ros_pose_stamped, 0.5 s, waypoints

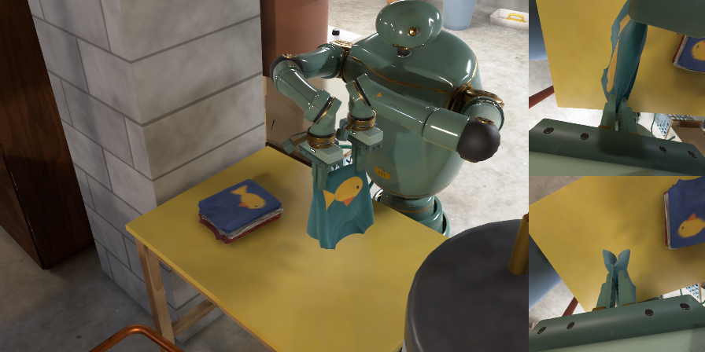R 528 83 275, 0 -1 -100, -9 -100 1, 7. L 398 95 274, -1 0 -100, -9 -100 0, 6. Base. Camera 1352 867 1098, -52 -63 -58, -76 65 -3
right_pose: {position: {x: 0.5284, y: 0.0829, z: 0.2755}, orientation: {x: 0.999, y: -0.045, z: 0.000, w: 0.006}}
right_gripper: {position: 0.0071}
left_pose: {position: {x: 0.3979, y: 0.0952, z: 0.2745}, orientation: {x: 0.999, y: -0.046, z: -0.004, w: 0.001}}
left_gripper: {position: 0.0065}
base: {forward: 0.0000, left: 0.0000, turn_left: 0.000}

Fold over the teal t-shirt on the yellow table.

right_pose: {position: {x: 0.5284, y: 0.0831, z: 0.2754}, orientation: {x: 0.999, y: -0.046, z: 0.000, w: 0.006}}
right_gripper: {position: 0.0047}
left_pose: {position: {x: 0.3977, y: 0.0953, z: 0.2743}, orientation: {x: 0.999, y: -0.046, z: -0.004, w: 0.001}}
left_gripper: {position: 0.0048}
